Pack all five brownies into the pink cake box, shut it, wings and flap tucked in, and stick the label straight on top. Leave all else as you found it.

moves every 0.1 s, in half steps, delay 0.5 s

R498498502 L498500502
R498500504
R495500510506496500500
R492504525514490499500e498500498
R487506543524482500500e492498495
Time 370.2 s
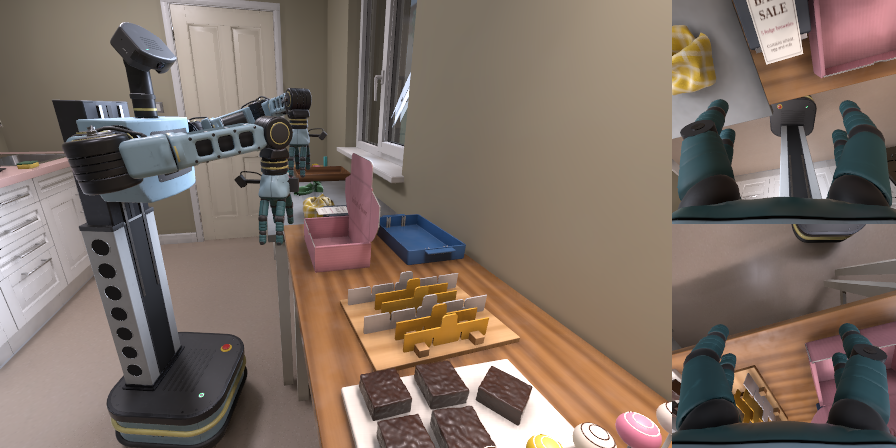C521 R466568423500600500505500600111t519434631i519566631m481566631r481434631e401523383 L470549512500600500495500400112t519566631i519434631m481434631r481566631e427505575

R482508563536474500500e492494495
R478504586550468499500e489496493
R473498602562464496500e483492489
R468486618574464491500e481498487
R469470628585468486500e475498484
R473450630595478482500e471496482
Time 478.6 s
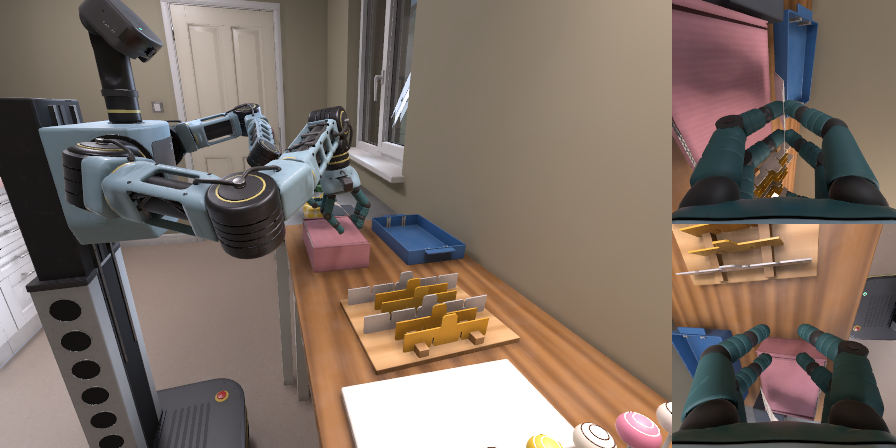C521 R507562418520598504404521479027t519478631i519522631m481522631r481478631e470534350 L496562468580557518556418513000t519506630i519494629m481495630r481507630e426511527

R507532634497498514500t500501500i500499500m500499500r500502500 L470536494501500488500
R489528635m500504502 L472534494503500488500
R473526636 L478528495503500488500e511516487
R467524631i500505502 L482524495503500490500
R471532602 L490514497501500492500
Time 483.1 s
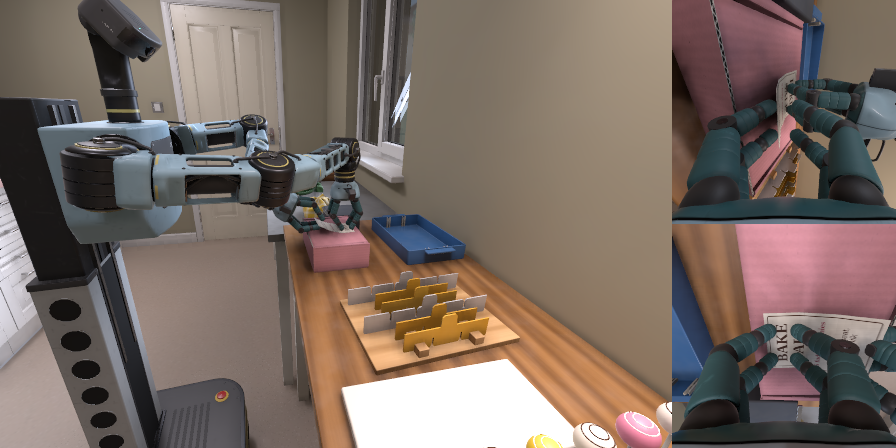C521 R508583471503600501403503477014t519484631i519515631m481515631r481485631e466534405 L487578466586547519546412511014t519515631i519485631m481485631r481515631e430520523

Rt499500500m500503500 L496500498
L496500500
hold
Ri500501500
hold
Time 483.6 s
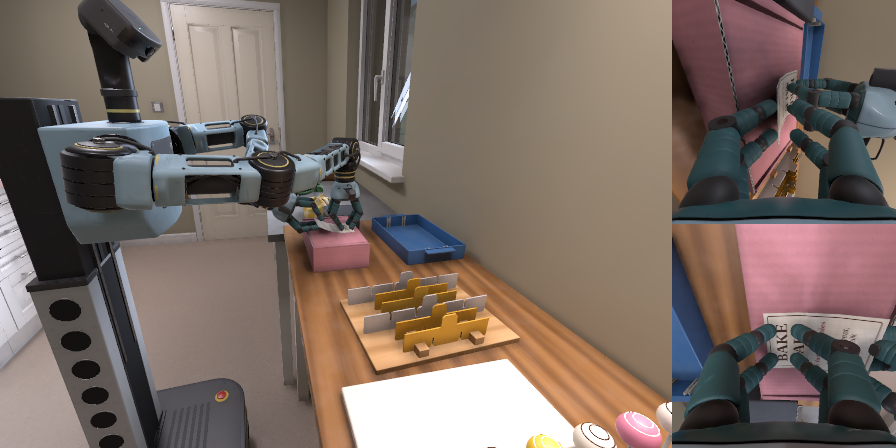C521 R508583471503600501403503477014t519485631i519515631m481515631r481485631e466534405 L486578465586547519546412511014t519515631i519485631m481485631r481515631e430520523

Rt500500501m500501501r500498501
Rm500500501
Rt501500501
hold
L500500498
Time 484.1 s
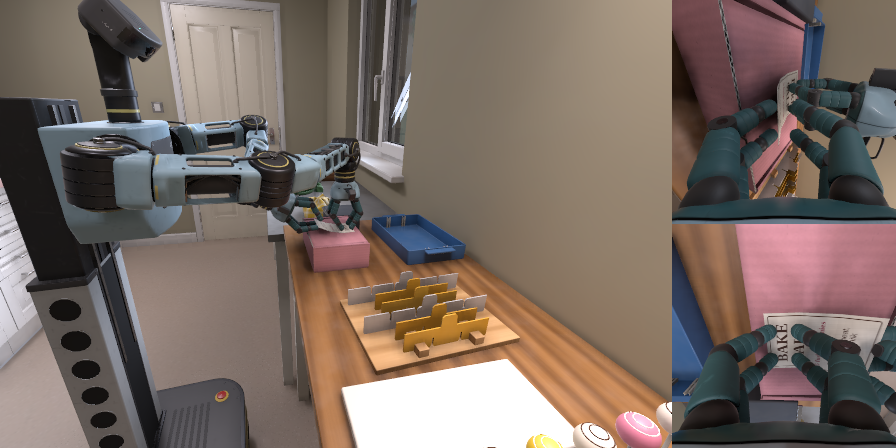C521 R508583471503600501403503477014t518485631i519515631m481516631r481485631e466534405 L485578465586547519546412511014t519515631i519485631m481485631r481515631e430520523

Ri500499500
Rm500499500
hold
Rt500500499
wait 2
Rr500499500
Rt500496500i500504500m500504500r500494500 L494498496500500504500
Rm500505500 L480496495499500510500
Ri500505500r500493500 L470490494497500516500
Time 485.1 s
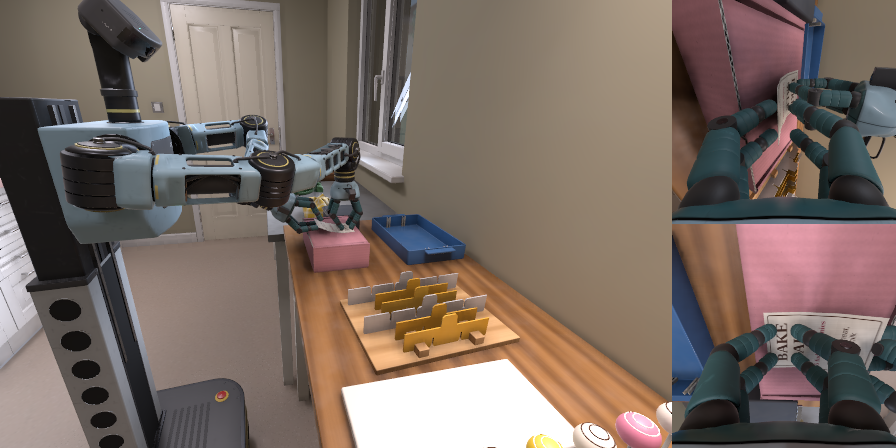C521 R507583471503600501403503477013t519485631i519515631m481516631r481485631e466534405 L485578465586547519546412511014t519515631i519485631m481485631r481515631e430520523

Rt500497501i500505501m500506501r500493501 L464482498494500524500
Rt500497501i500505501m500506501 L466470508494500532500
Rt500496501i500505501 L473456520493500539500
Rm500506502r500499501 L480448531491500543500e451456549
Rt500496502i500505502 L485446539489500545500
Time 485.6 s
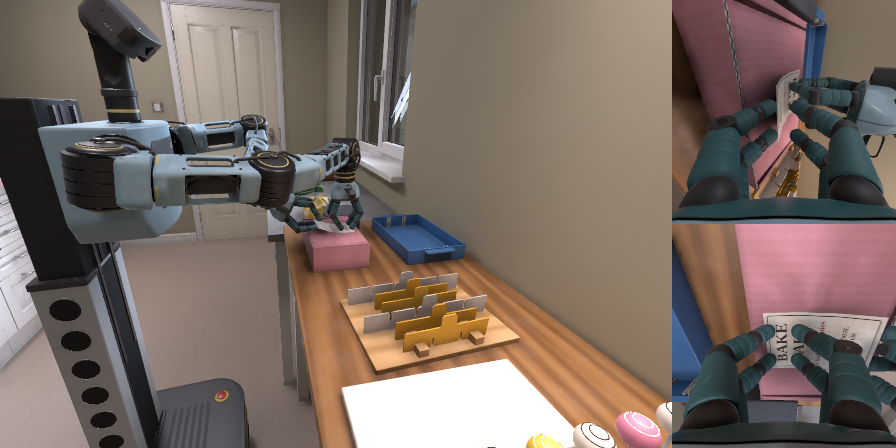C521 R508583471503600501403503477016t519483630i519516630m481516630r481483630e466534405 L483578465584551519550414511014t519515631i519485631m481485631r481515631e430520524

Rt500498501i500502501m500503501 L488446557489500545500
Rt500504499i500493498m500494498r500507498 L494446583489500541500
Rt500509497i500487496m500487496r500514495 L497448608490500537500
Rt500508497i500488496m500488496r500513496 L498454626492500535500
Rt500504499i500495499m500495499r500508498 L499458632492500533500
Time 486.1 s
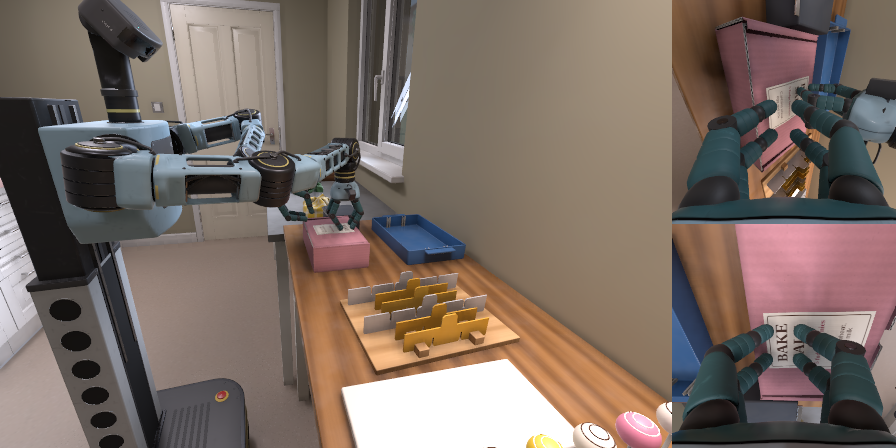C521 R508583471503600501403503477020t519481631i519518630m481518630r481479631e466534405 L478570469568572516570430516014t519515631i519485631m481485631r481515631e422513532

Rt500493502i500510503m500510503r500497501 L499460634492500533500
R496494496t500492503r500496502 L498462626494500530500
R496480496 L500468614494500528500e459502519
R492474495t500495502i500506502 L500476586497500520500e475496510
R475476492i500502501 L499486550499500512500
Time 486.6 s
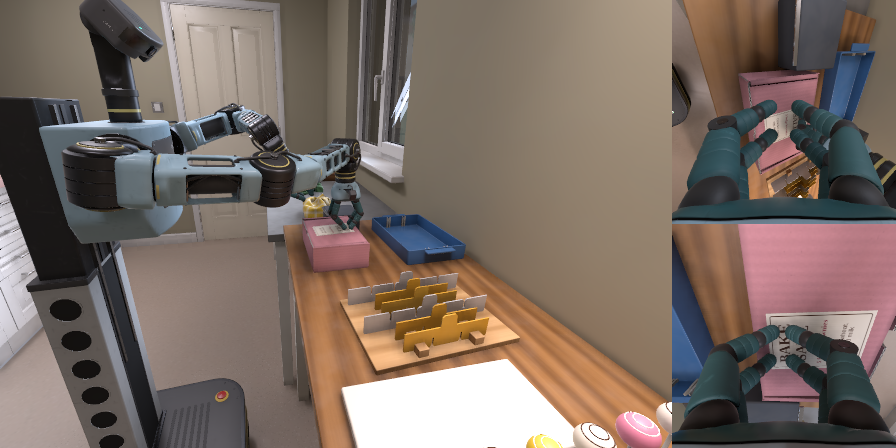C521 R508583471503600501403503478002t519489628i519508627m481508627r481484629e466534405 L477561490547588510586452520014t519515631i519485631m481485631r481515631e405512545

R467490488t500499500
R471504488t500501500r500501500
R481514491
R490522495
R494522496
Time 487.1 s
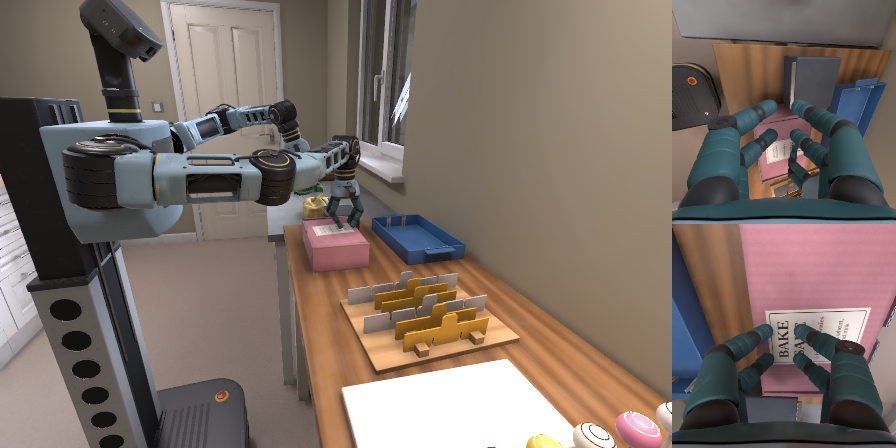C521 R507580471503600500403503477022t519480631i519519631m481519631r481480631e467534404 L476556511531595506592469521014t519515631i519485631m481485631r481515631e396512549

hold
R498506496
hold
hold
hold
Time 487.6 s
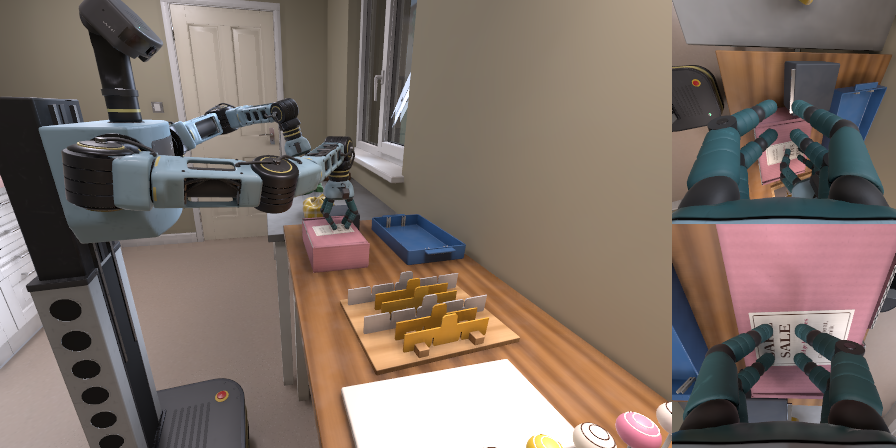C521 R503583470503600500403503477021t519481631i519519631m481519631r481481631e468536401 L476555512530595506593469521014t519515631i519485631m481485631r481515631e395512550

Rr500499500 L500498498
Rt500500499
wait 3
Rt500500501i500501500
R500498498i500502500
R500484498
R484476495i500501500e505488492
R453478487
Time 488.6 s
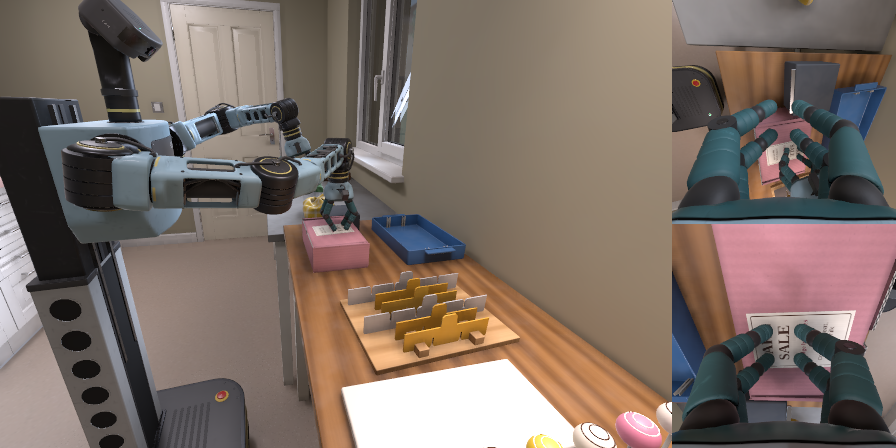C521 R503583470503600500403503477021t519481631i519518631m481519631r481481631e468537401 L476555512530595507593469521014t519515631i519485631m481485631r481515631e396512549

R439490482i500499500
R447504484
R465516488
R484522495
R492522497
hold
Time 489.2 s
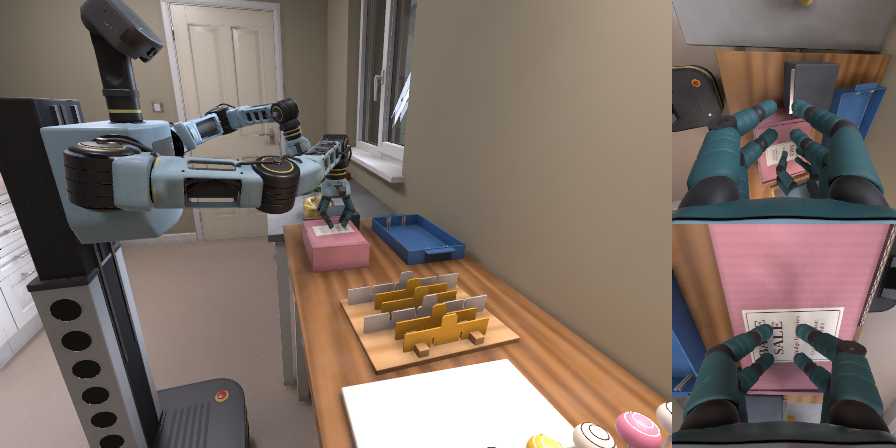C521 R498580469503600501403503477022t519481631i519520631m481519631r481480631e469536397 L476555512530595506593469521014t519515631i519485631m481485631r481515631e396512549

hold
Rr500501500
hold
hold
hold
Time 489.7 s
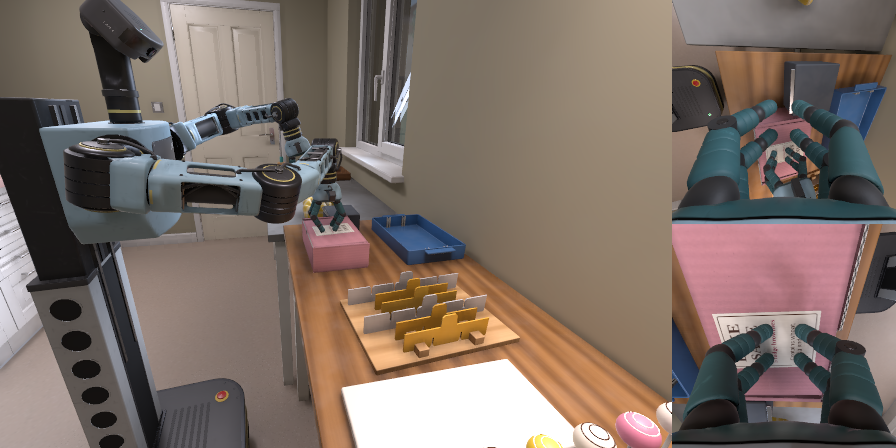C521 R494583468503600500403503477022t519481631i519519631m481519631r481480631e470539395 L476555512530595506593469521014t519515631i519485631m481485631r481515631e396512549

hold
hold
Rt500501499
L500498496
hold
hold
Rt500500501
Rr500502501
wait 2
Rt500499500
R498504498
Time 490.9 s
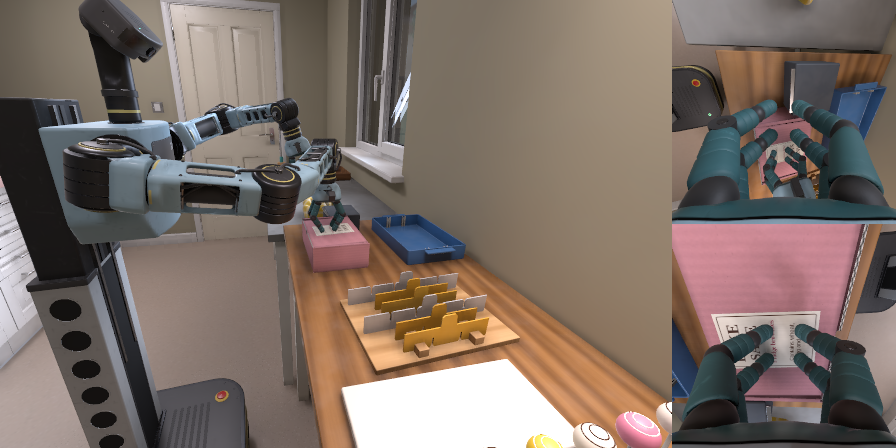C521 R494583468503600501403503478021t519481631i519519631m481519631r481481631e470539395 L476555512530595507593469521014t519515631i519485631m481485631r481515631e396512549

R498490498r500502500
R496478498
R486476495
R475482492r500499500
R473498490
R480510493
R490520495
R496522496
R498518498
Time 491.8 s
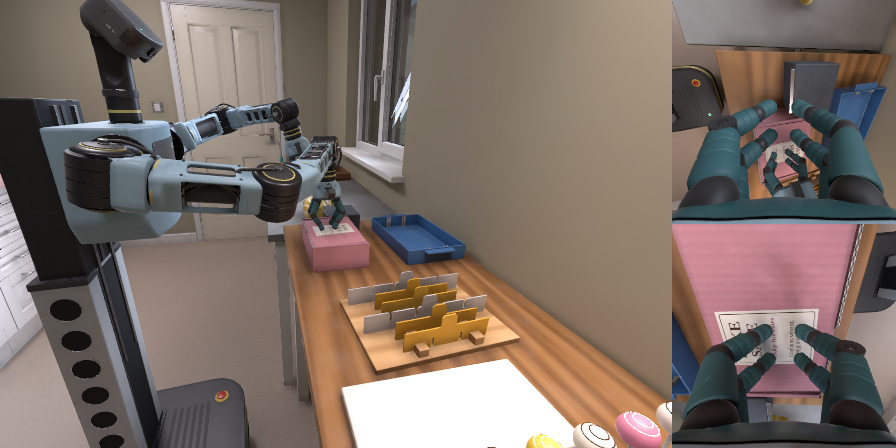C521 R493580468503600501403503477022t519481631i519519631m481519631r481482631e470538394 L476555512530595506593469521014t519515631i519485631m481485631r481515631e396512549

hold
hold
hold
Rt500501500
hold
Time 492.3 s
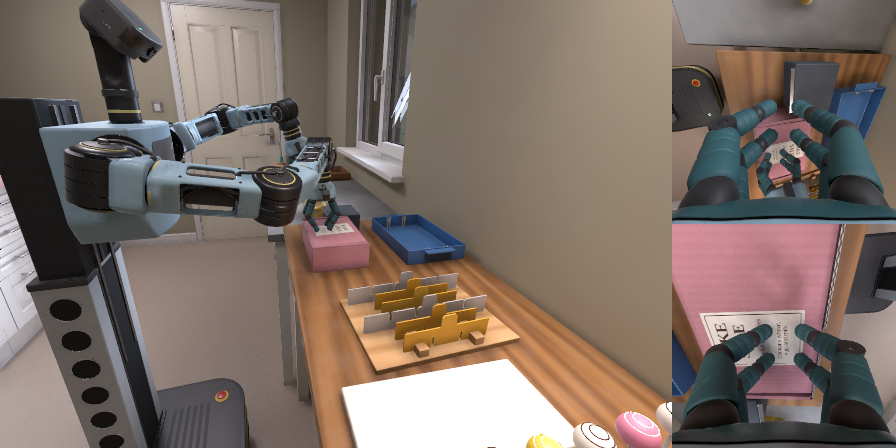C521 R490583467503600500403503477022t519481631i519519631m481519631r481481631e470540393 L476555512530595507593469521014t519515631i519485631m481485631r481515631e396512549

hold
Rr500499500
hold
Rt500501500
hold
R498502498
R498486498
R498464496
R498440496
R497424488e506460498
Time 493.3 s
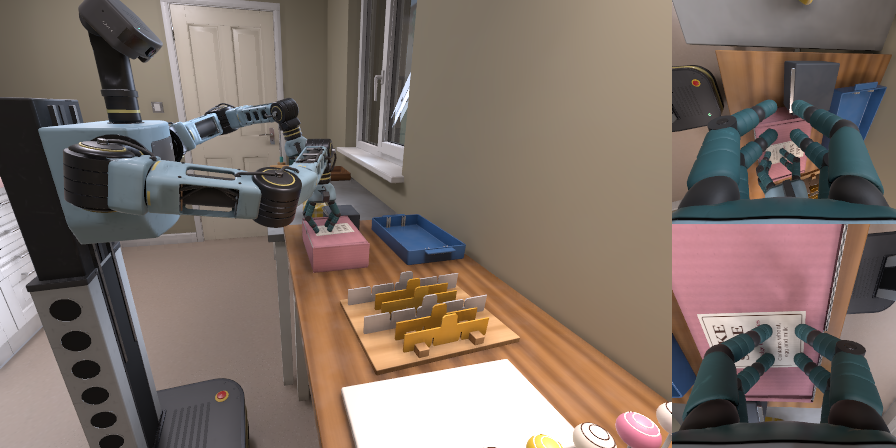C521 R490583467503600500403503477022t519480631i519519631m481519631r481481631e470540393 L476555512530595507593469521014t519515631i519485631m481485631r481515631e396512549

R501420458502500494500e515448459
R505426424503500490500e522438416
R507436391503500486500e522444386
R506444375503500484500e514454373
R505450367503500484500e501456370
R505450367503500484500e491466370
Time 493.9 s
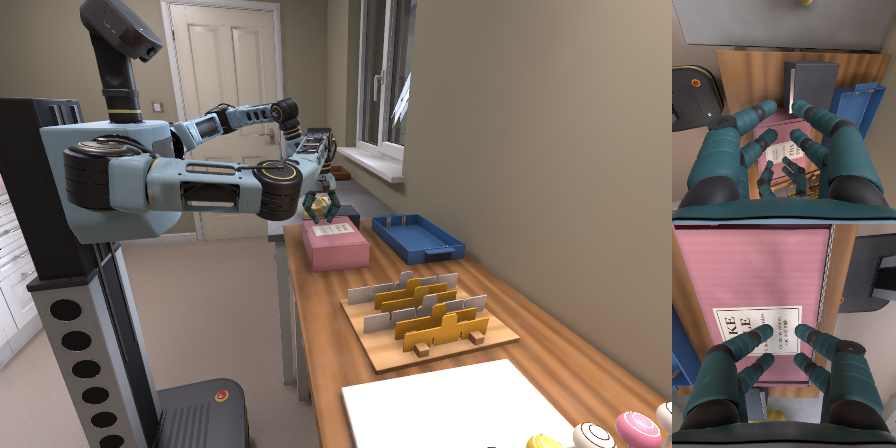C521 R490573465503600501403504477021t519481631i519519631m481519631r481481631e471535392 L476555512530595506593469521014t519515631i519485631m481485631r481515631e396512549

R505454365501500484500e479472369
R507454369501500484500e472482380
R506458379501500486500
R505462399501500488500
R503476432
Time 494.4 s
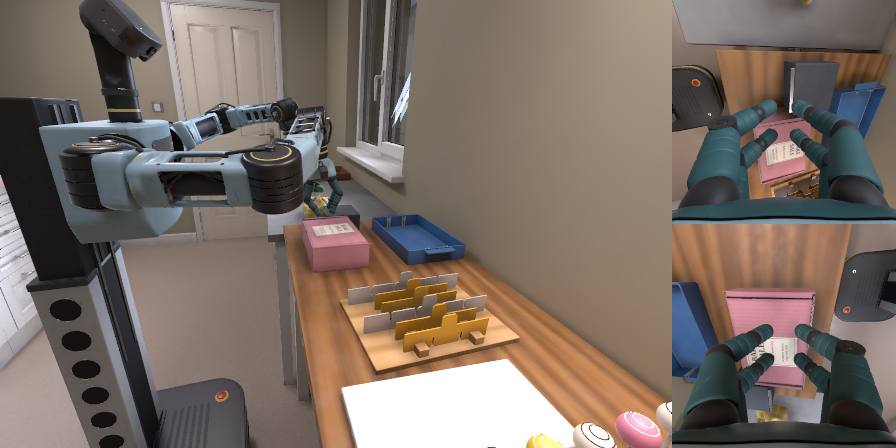C521 R493561442515599504404516478021t519481631i519519631m481519631r481481631e474525367 L476555512530595506593469521014t519515631i519485631m481485631r481515631e396512549

R501488462
R499496484
hold
hold
hold
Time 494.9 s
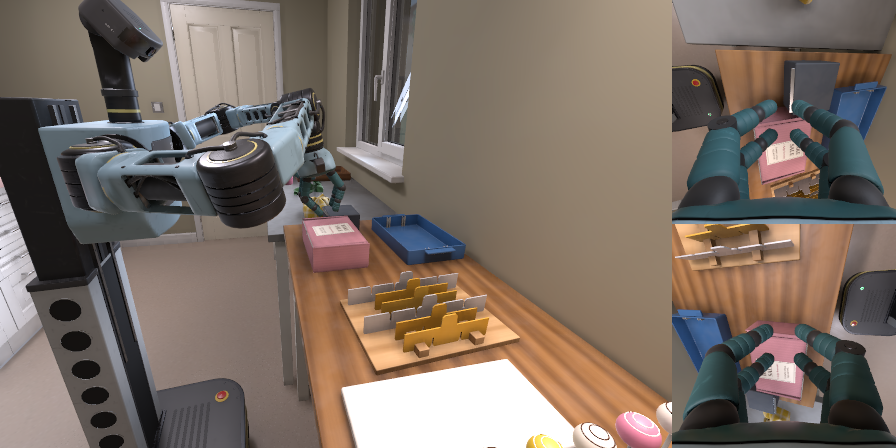C521 R494553421525597506406525478021t519481631i519519631m481519631r481481631e468523346 L476555511530595507593469521014t519515631i519485631m481485631r481515631e396512549

hold
hold
hold
L496498500
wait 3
L498500498
hold
hold
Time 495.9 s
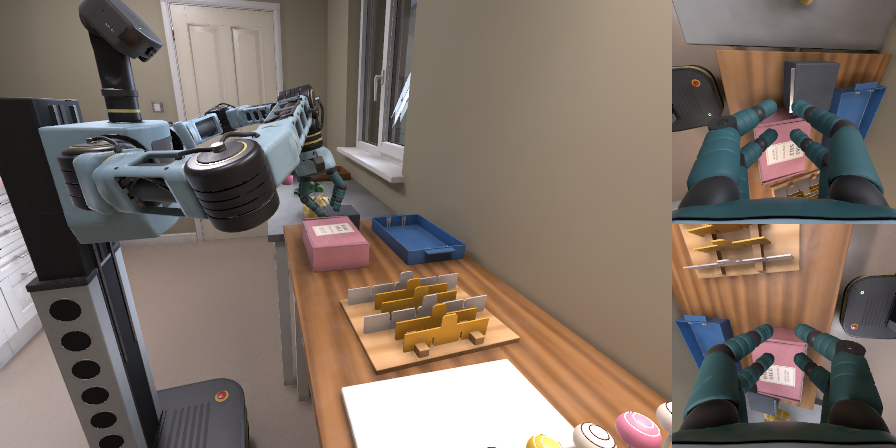C521 R495553419525597505406525478021t519481631i519519631m481519631r481481631e467523344 L476555512530595507593469521014t519515631i519485631m481485631r481515631e396512549

hold
hold
hold
hold
hold
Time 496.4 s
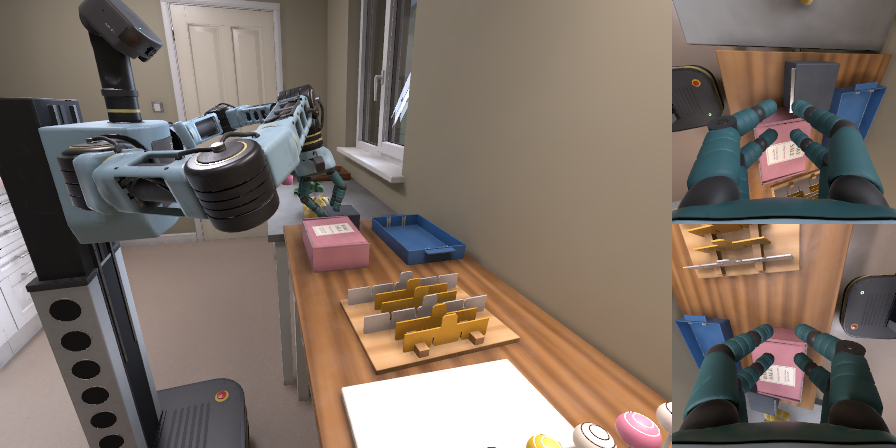C521 R495553419525597505406525478021t519481631i519519631m481519631r481481631e467523344 L476555512530595507593469521014t519515631i519485631m481485631r481515631e396512549

hold
hold
hold
hold
hold
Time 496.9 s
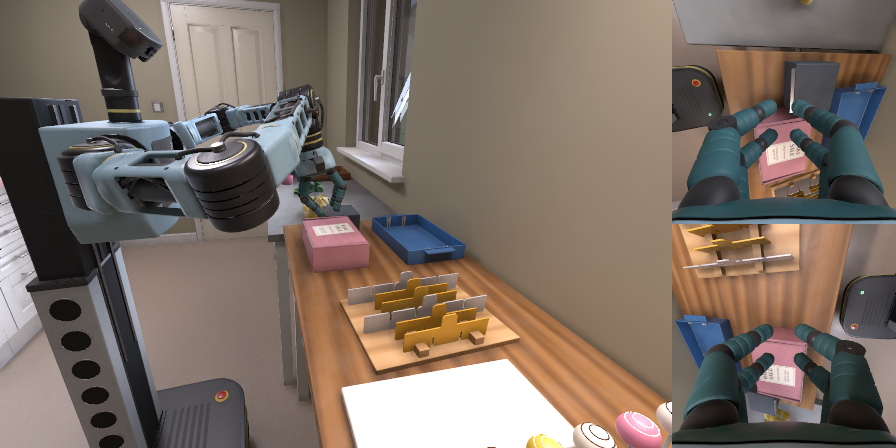C521 R495553419525597505406525478021t519481631i519519631m481519631r481481631e467523344 L476555512530595507593469521014t519515631i519485631m481485631r481515631e396512549

done
